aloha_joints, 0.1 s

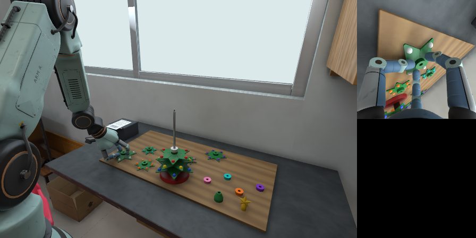R joints -39 27 132 -112 26 147, 386 225 27, 52 -2 -86, 86 -1 52, 30, tips 0 -12 132, 25 14 147, -25 14 146. Torso joints 278. Base. Camera -35 -435 482, 73 58 -36, 62 -78 0
[-0.682, 0.474, 2.299, -1.948, 0.458, 2.561, 0.21, 0.000, -0.012, 0.132, 0.025, 0.014, 0.147, -0.025, 0.014, 0.146, 0.278, 0.000, 0.000, 0.000]

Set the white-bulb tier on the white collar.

[-0.682, 0.474, 2.299, -1.948, 0.458, 2.562, 0.18, 0.000, -0.012, 0.132, 0.022, 0.013, 0.148, -0.022, 0.013, 0.147, 0.278, 0.000, 0.000, 0.000]
